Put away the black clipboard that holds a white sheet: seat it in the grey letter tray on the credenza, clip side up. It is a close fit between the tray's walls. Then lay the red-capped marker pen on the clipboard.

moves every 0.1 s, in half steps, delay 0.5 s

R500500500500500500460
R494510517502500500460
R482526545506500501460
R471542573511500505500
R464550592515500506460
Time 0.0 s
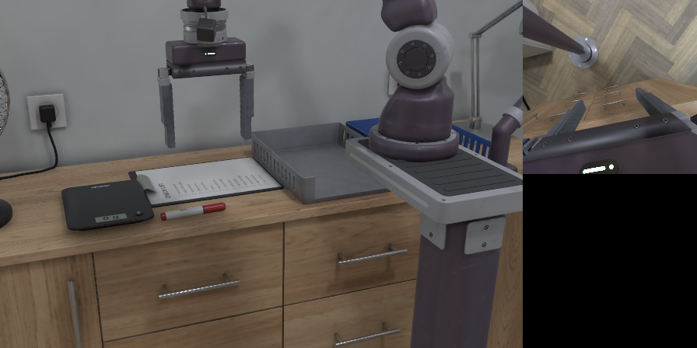C521 R479578487500600500406500466110e520464482

R460554601517500506460
R458556607517500506500
R458558607517500506500
R458558607517500506500
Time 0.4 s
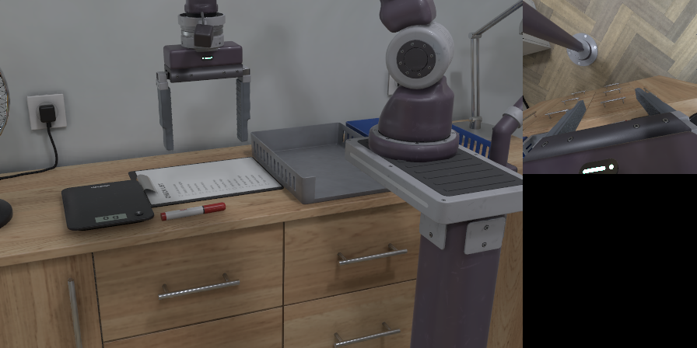C521 R476581492499600502406500466098e518466483

R458556607517500506500
R458556607518500509500
R458556607518500509500
R456556607519498507500
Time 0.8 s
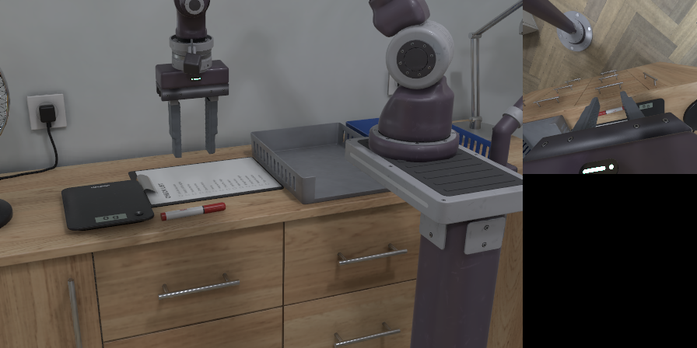C521 R469592512496599511406500466047e507473488

R458554607517498506500
R456556607517500506500
R456556607516500508500
R457556605518500509500
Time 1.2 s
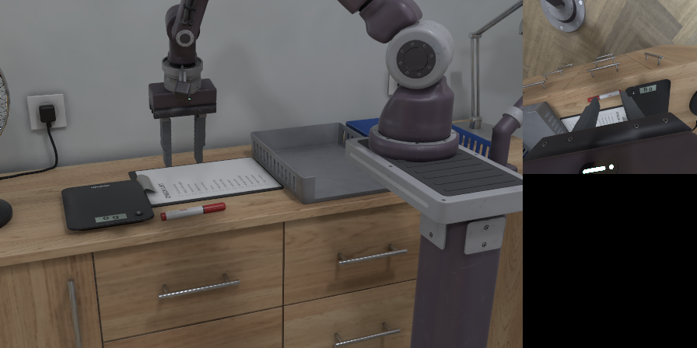C521 R461603532492597522406500466047e495485494

R461550595516500508500
R470540577513500505500
R479524550509498504500
R487512526
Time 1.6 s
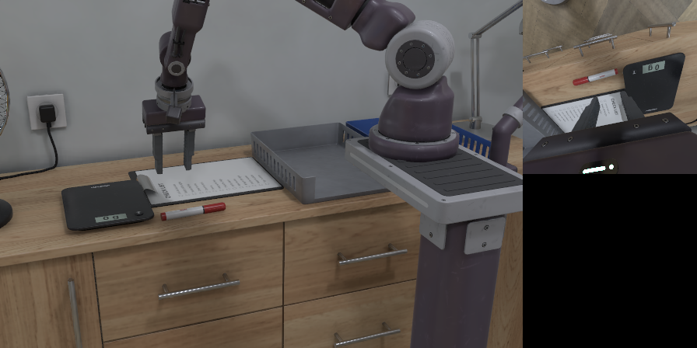C521 R453614552489594531406501466047e487500501

hold
hold
hold
R497524495
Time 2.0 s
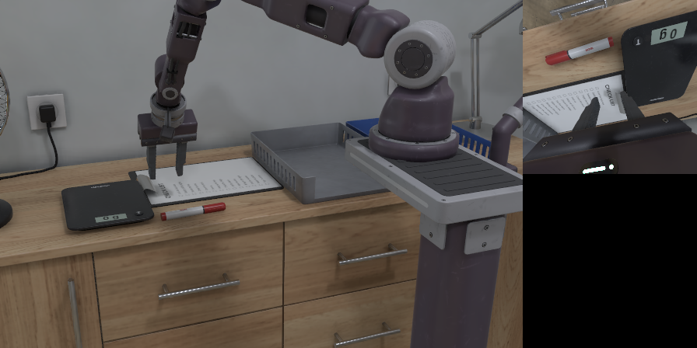C521 R446623570486591539406500466047e482516508

R494548490
R492558490
R494550492
R489530495
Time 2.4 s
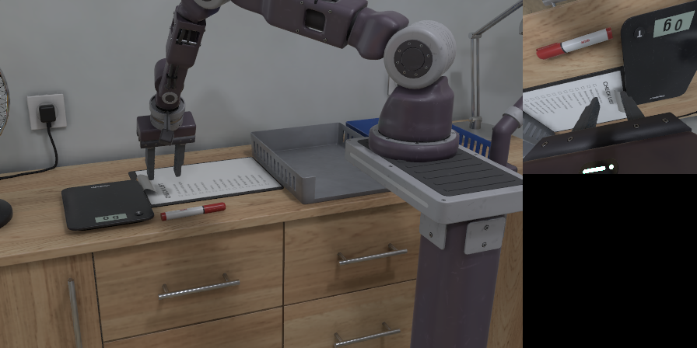C521 R445624571485590541406500465047e482519509

R485514494
R487502495
R491500496500500500500
hold
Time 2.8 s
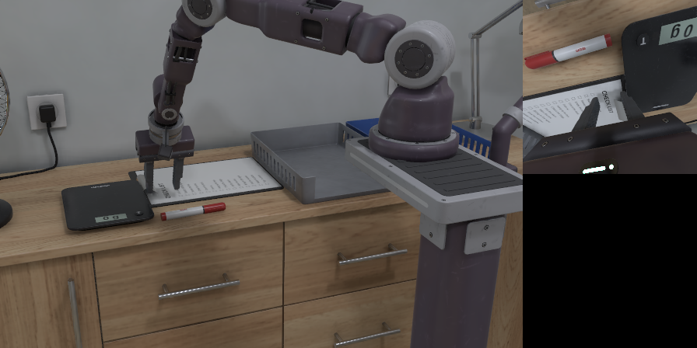C521 R444633570485590541406500465047e479525507

hold
hold
R489500495
R481500493e503502505
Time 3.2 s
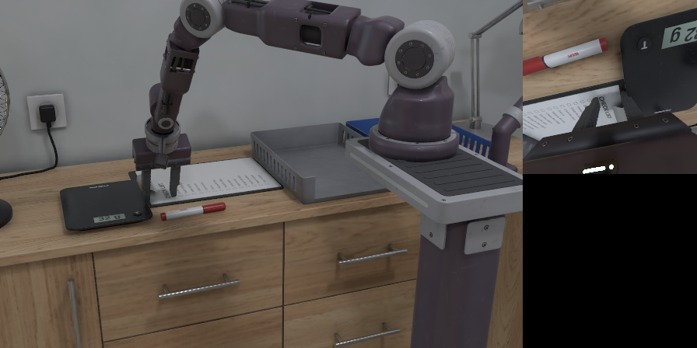C521 R443635569485590541406500466046e478530507

R476500490e503504505
R475500492
R480500497
R486500505
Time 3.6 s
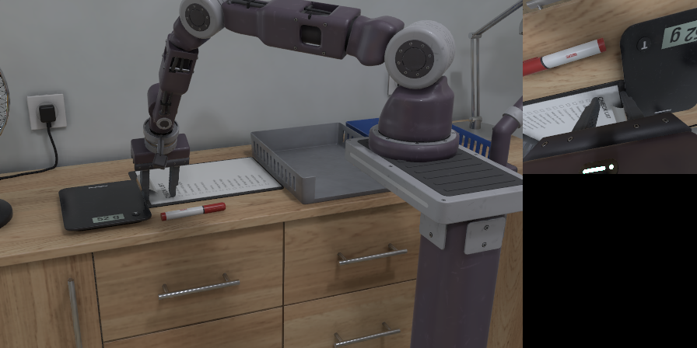C521 R442635569485590541406500466046e478530507

R490500522
R490500541
R486500554
R483502558
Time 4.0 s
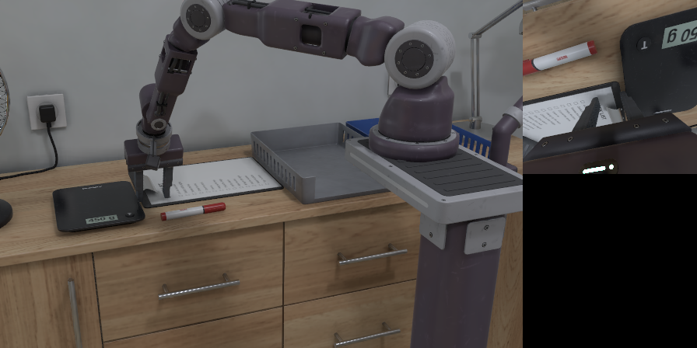C521 R439635568486590541406501466046e479531507

R486500548
R492502533
hold
hold
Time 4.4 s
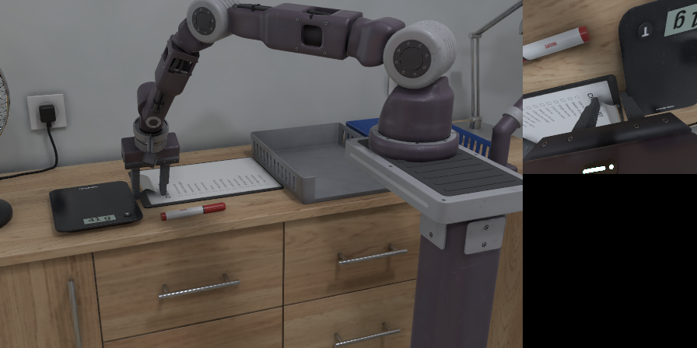C521 R436636573485590541406500466047e481533512

hold
R498500500500500500460
R498500500500500500460
R500500500500500500460
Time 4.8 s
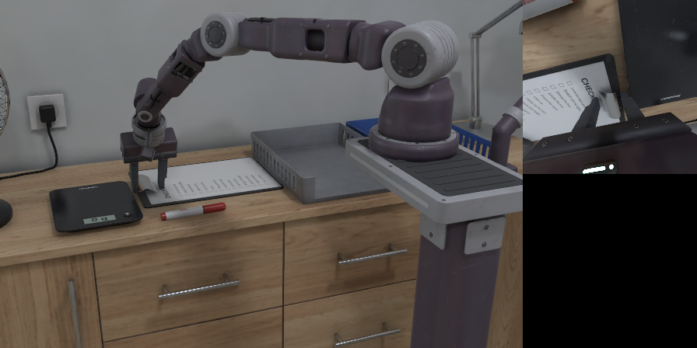C521 R434636581485590541406500466047e485541520

R500500500500500500460
hold
hold
R500498500
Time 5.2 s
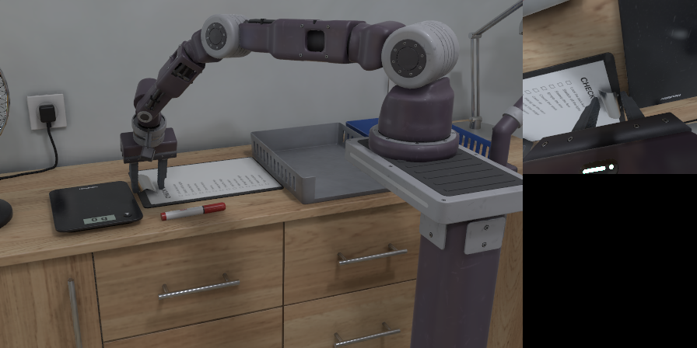C521 R434636582485590541406500466047e485542520

R496488499
R493474496
R495452495502500499500
R500436492503500497500
R502424490503500495500
R502422490501500494500
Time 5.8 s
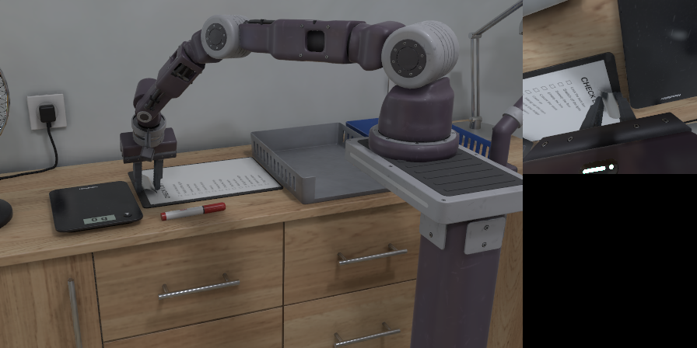C521 R434636582485590541406500466030e485542520

R502434492
R501452494
R503476497
hold
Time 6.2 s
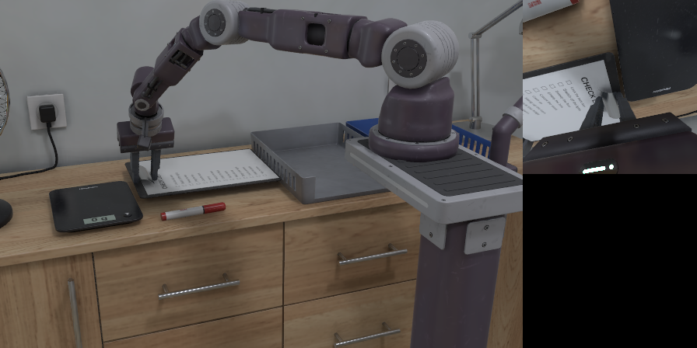C521 R433628581485590541406500466030e485535519

R500498500
hold
R500498500503500497500
hold
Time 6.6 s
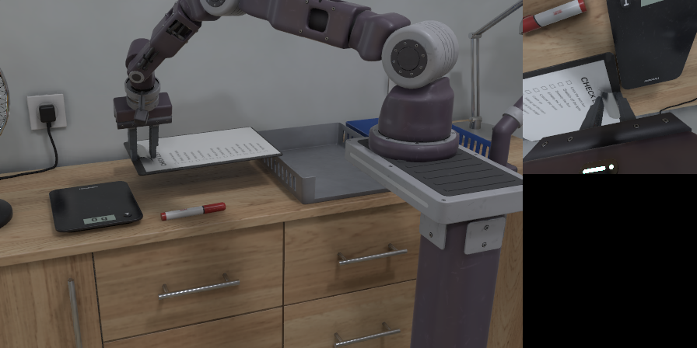C521 R433615579487590542406502466030e486524518

hold
R523500500500492498500
R550500498500482498500
R582498496500470498500
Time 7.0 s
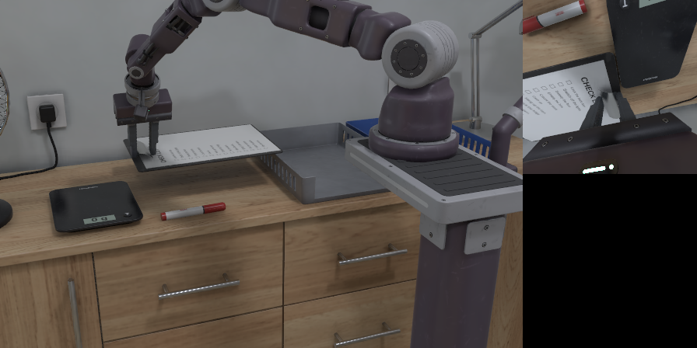C521 R433614579486590541406502466030e486523517

R601498493501464496500
R614498492499462496500
R614500490499462496500
R616500488499462496500e521468505
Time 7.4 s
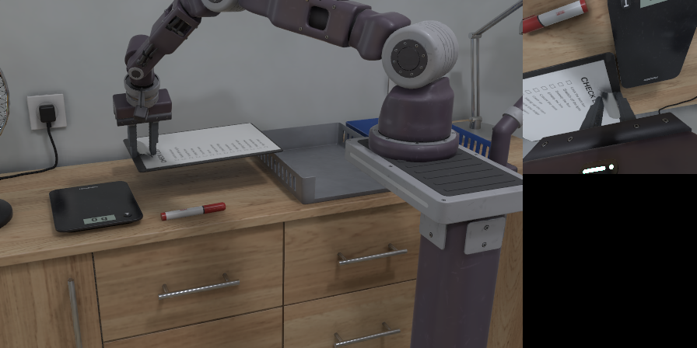C521 R434614579486590542407503464030e486522517

R616500490499460496500e525478515
R617500493499460496500
R615500494501460496500
R614500496501462496500
